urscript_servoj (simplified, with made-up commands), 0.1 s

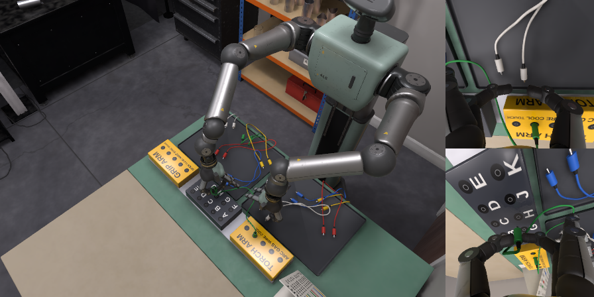R joints 101 11 -127 57 -47 34 -17, 704 -80 100, 6 28 -96, -97 26 1, 8, tips 0 -16 128, 23 84 143, 0 9 131, -23 84 143. L joints 94 19 -111 76 -69 10 52, 607 110 54, 0 -5 -100, 11 99 -5, 22, tips 0 21 129, 23 -103 129, 0 -19 131, -23 -102 129. Torso joints 802. Base. Camera 1116 421 1271, -39 -44 -81, -73 68 -1
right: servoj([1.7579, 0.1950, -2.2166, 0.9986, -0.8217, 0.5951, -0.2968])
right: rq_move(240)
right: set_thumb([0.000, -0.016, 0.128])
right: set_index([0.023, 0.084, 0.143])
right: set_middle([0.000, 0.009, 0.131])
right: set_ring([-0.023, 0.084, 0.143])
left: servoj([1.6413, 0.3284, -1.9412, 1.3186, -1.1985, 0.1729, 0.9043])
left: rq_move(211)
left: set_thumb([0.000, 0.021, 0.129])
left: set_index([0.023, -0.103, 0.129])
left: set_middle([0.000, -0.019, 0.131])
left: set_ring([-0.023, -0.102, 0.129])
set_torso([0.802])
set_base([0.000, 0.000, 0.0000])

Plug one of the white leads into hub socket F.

right: servoj([1.7590, 0.1993, -2.2148, 1.0059, -0.8219, 0.5911, -0.2958])
right: rq_move(255)
right: set_thumb([0.000, 0.002, 0.116])
right: set_index([0.023, 0.088, 0.140])
right: set_middle([0.000, -0.020, 0.107])
right: set_ring([-0.023, 0.088, 0.140])
set_base([0.000, 0.000, 0.0002])
